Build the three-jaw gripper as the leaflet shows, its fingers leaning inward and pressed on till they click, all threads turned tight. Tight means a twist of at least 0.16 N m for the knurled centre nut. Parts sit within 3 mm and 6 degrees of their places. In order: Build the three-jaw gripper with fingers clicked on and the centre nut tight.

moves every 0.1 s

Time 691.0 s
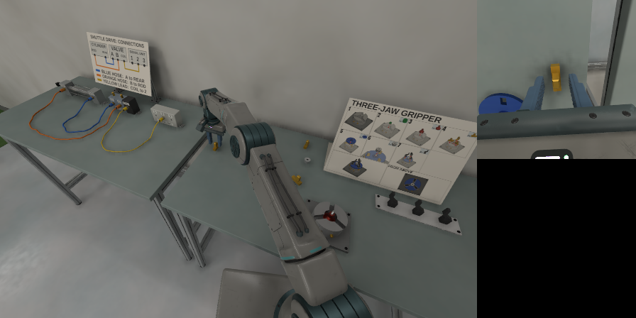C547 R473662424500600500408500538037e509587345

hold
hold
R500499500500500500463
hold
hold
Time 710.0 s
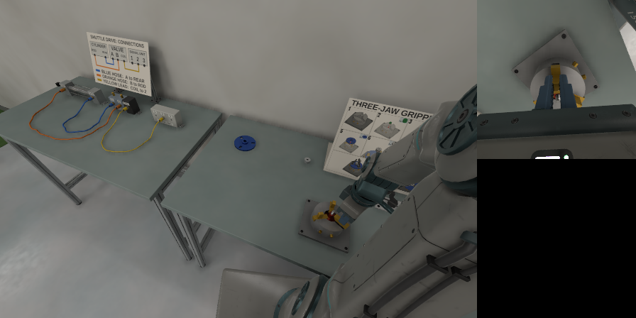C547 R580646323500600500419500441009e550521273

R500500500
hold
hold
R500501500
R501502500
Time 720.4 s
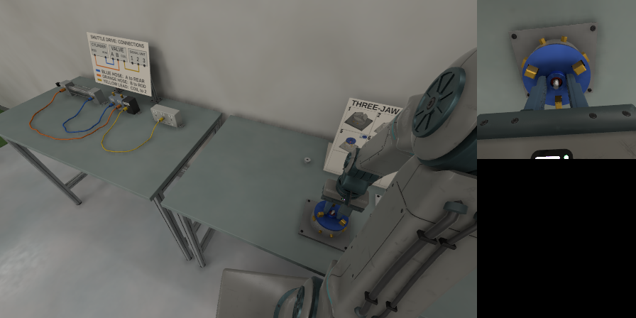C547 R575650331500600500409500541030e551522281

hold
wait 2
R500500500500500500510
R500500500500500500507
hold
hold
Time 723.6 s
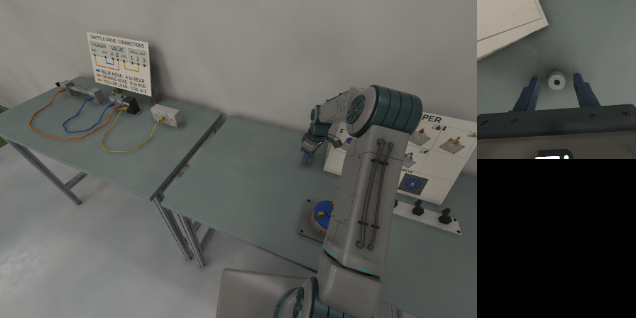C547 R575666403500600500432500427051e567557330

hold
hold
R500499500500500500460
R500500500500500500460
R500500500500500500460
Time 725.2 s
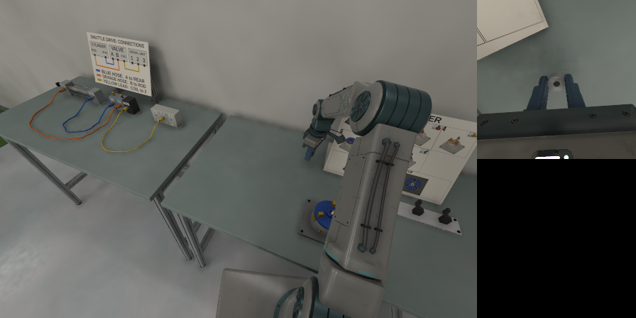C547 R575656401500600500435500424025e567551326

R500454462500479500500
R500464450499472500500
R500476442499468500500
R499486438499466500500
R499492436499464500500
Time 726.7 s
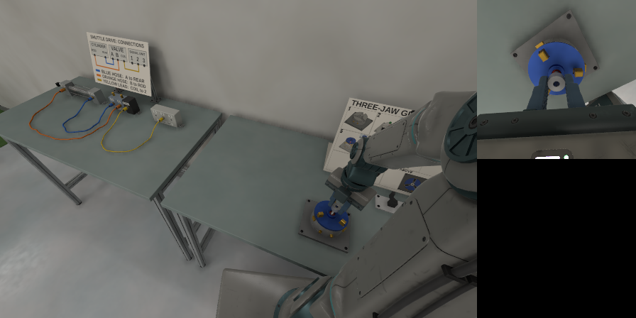C547 R575641331500600500562500422025e551521272

hold
hold
R499502500
R499504500
R499505500
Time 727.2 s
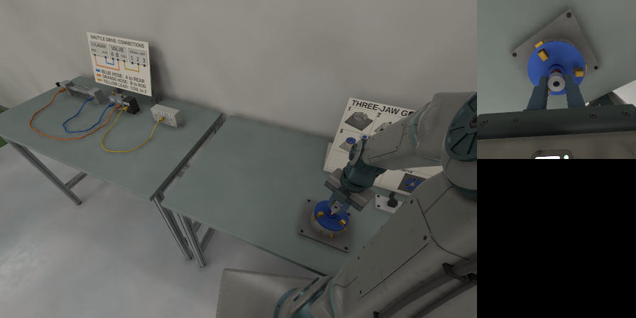C547 R575642331500600500562500422025e552521272

R500505500
R500505500500500499500
R500505500
R500505500
R500504500
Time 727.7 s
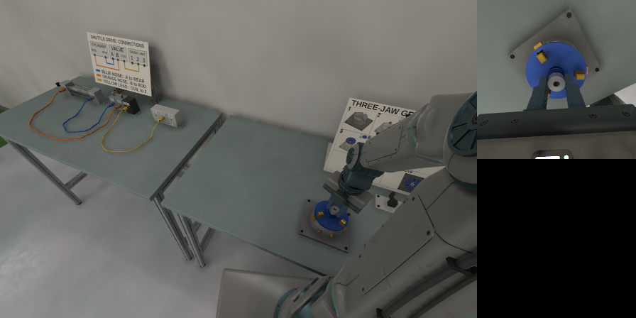C547 R575645331501600500562500422025e554521274

R500503500
R500500500
hold
hold
hold
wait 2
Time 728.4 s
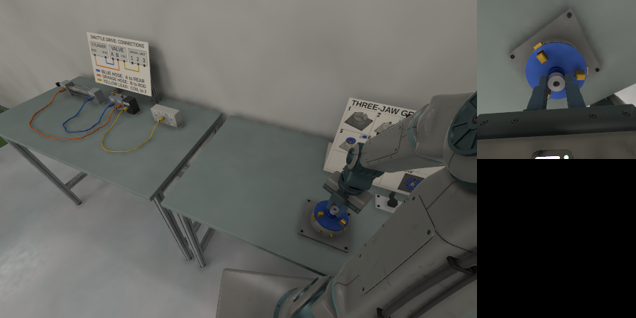C547 R575645331501600500562500421025e554521274

R500500500500524500504
R500499500500549500500
R500499500500562500500
R500499500500563500500
R500499500500563500500
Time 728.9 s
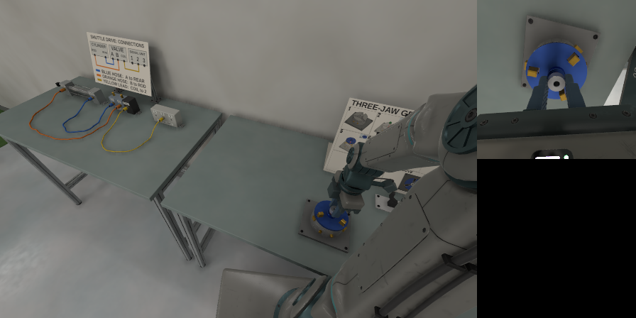C547 R575645331500600500478500402025e553521275

R500499500500563500500
R500499500501562500500
R500499500501562499500
R500499500500563499500
R500499500500563500500
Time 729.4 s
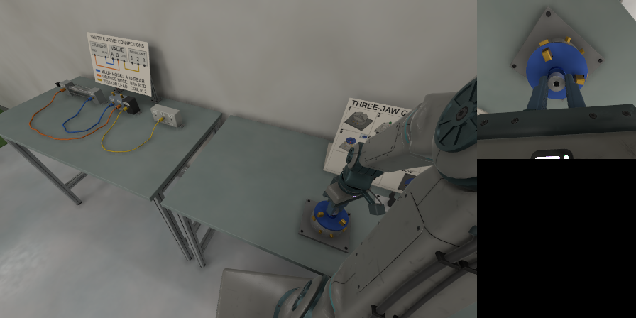C547 R575645331500600500403500477025e552521275

R500499500500563500500
R500499500500563500500
R500499500501563500500
R500499500501562499500
R500499500500562499500
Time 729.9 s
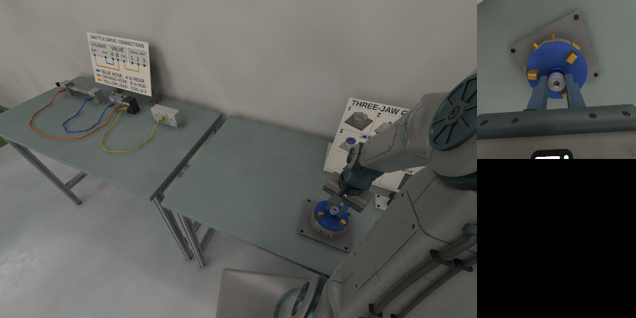C547 R575645331501600500436500577025e551521276

R500499500500563500500
R500499500500563500500
R500499500500563500500
R500499500500563500500
R500499500500562500500
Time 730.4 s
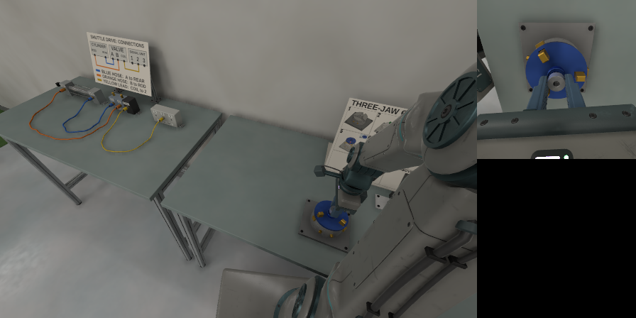C547 R575645331500600500542500591025e550521276

R500499500500562499500
R500499500500563499500
R500499500501563500500
R500499500501559500500
R500499500500538499500
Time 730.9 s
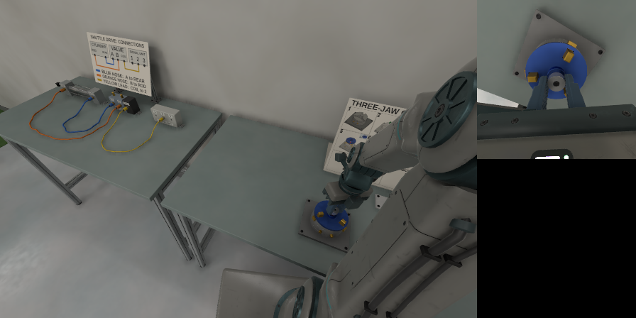C547 R575645331500600500600500508025e549521277

R500499500500515499500
hold
hold
R500499500500475500510
R500499500500450500508
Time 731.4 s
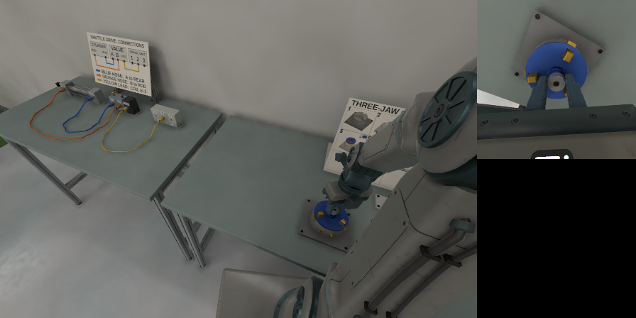C547 R575645331500600500597500524034e549521277

R500499500500438500500
R500500500500438500500
R500501500500437500500
R500500500500437500500
R500500499499437500500
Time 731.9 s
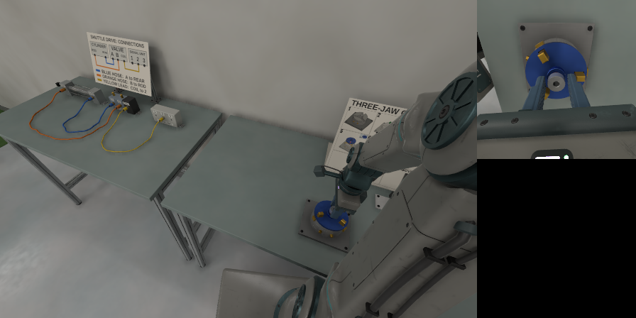C547 R575645331501600500521499598033e550521276

R500500499499438500500
R500500500499438500500
R500500500500437501500e505500498
R500500500500437501500
R501500500500438500500
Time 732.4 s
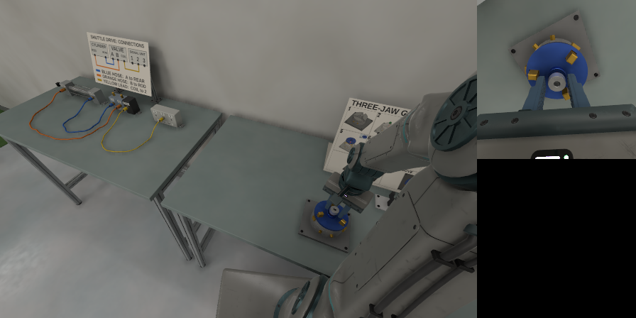C547 R575645331500600500421500562033e551521276

R500500500500437500500
R500500500499437500500
R500500500499437500500
R500500500500438500500
R500500500500438500500
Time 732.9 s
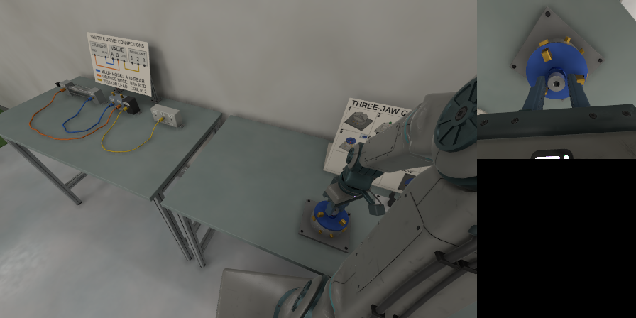C547 R575645331500600500410500457033e552521275

R500500500500437500500
R500500500500437500500
R500500500500438500500
R500500500499438500500
R500500500499437500500
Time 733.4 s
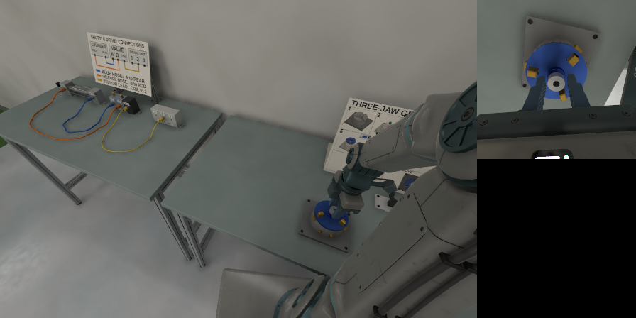C547 R575645331501600500500500400033e553521275

R500500500500437500500
R500500500500445501487
R500500500500487500500
R500500500500533500500
R500500500500558500500
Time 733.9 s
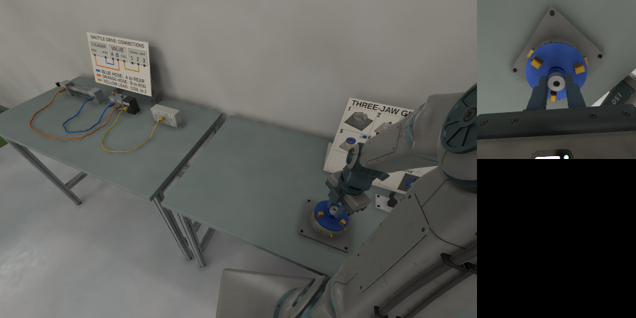C547 R575645331500600500523500403025e553521275

R500500500500563500494
R500500500500563499500
R500500500500562499500
R500500500500562500500
R500500500501563500500
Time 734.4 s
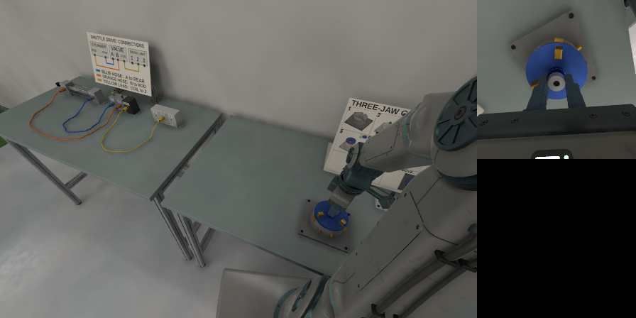C547 R575645331500600500423500437025e552521276

R500500499501563500500
R500500499500563500500
R500500499500563500500
R500500499500563500500
R500500499500562500500
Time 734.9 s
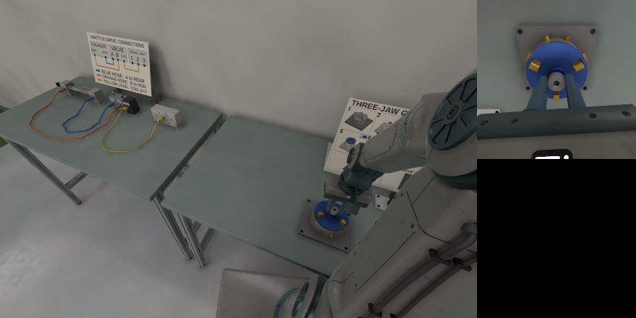C547 R575645331500600500409500542025e551521276

R500500499500562500500
R500500499500563500500
R500500500500563500500
R499500500500563500500e502500499
R499500500500563500500
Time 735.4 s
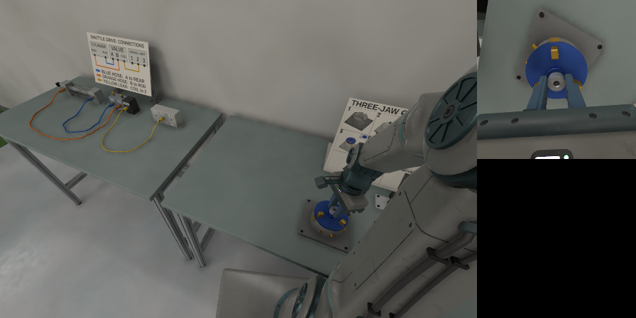C547 R575645331501600500498500600025e550521276

R499500500500563500500
R499500500500562500500
R500500500500562500500
R500500500500563500500
R500500500501563500500
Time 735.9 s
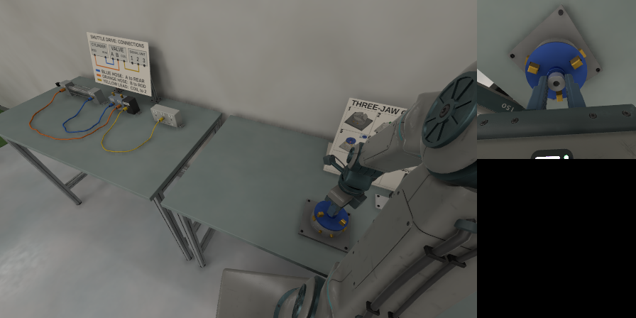C547 R575645331500600500589500545025e550521277

R500500500501558500500
R500500500500538500500
hold
hold
hold
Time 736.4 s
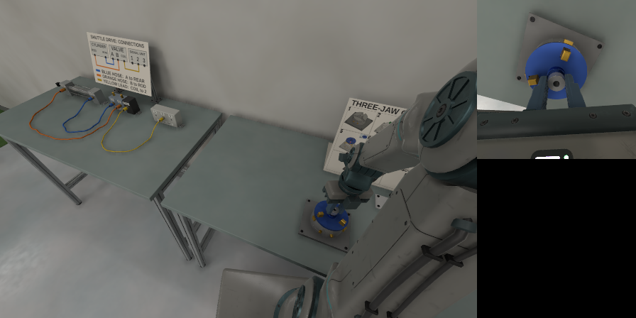C547 R575645331500600500600500503025e550521277

R500500500500475500510
R500500500500451500508
R500500500500439500500
R500499500500438500500
R500499500500437500500
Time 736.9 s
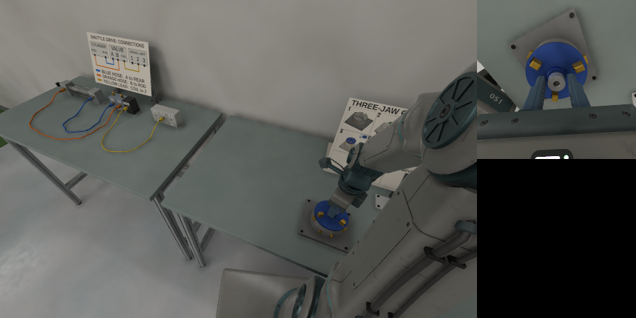C547 R575645331500600500561500579033e550521276

R500500500500437500500
R500500500500437500500
R500500500499437500500
R500500500499437500500
R500500500500437500500
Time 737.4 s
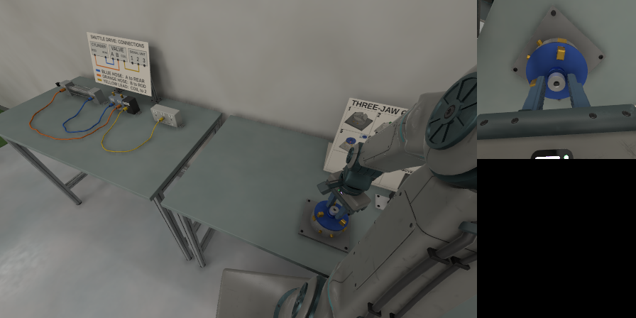C547 R575645331501600500455500589033e550521276

R500500500500438501500
R500500500500438500500
R500500500500437500500
R500500500499437500500
R500500499499437500500
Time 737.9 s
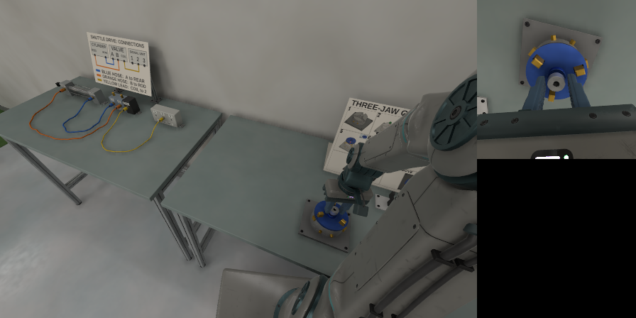C547 R575645331500600500400500499033e551521276

R500500500500438500500
R500500500500438500500
R500500500500437500500e506500498
R500500500499437500500
R501500500500438500500
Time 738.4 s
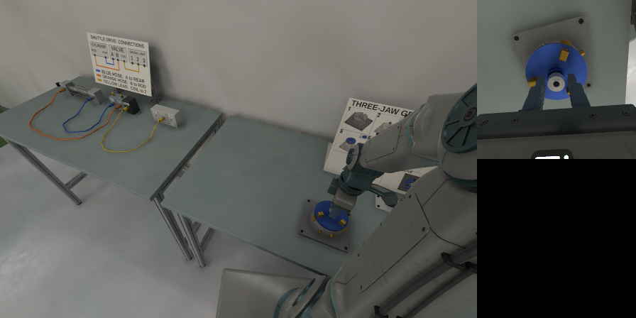C547 R575645331501600500457500410033e553521275

R500500500500437500500
R500500500500437500500
R500500500499438500500
R500500500499446501487
R500500500500487500500
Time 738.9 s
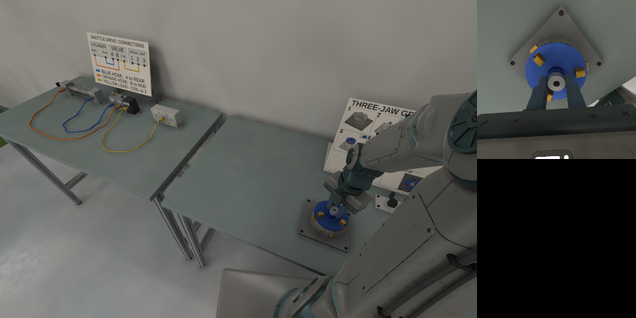C547 R575645331500600499553499415025e554522275

R500500500501532500500
R500500500501557500500
R500500500500563500493
R500500500500563500504
R500500500500563500500
